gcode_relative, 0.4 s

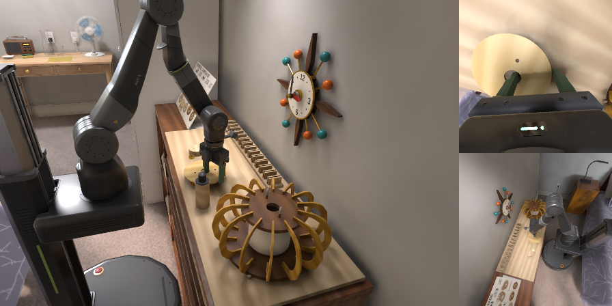R 433 2 52, 0 0 -100, 44 -90 0, 74. Base. Camera 196 -855 655, 28 82 -49, 95 -31 4

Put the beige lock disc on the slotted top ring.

G91 G1 X0.0 Y0.2 Z0.4 A0.1 B0.2 C0.0 S55.6
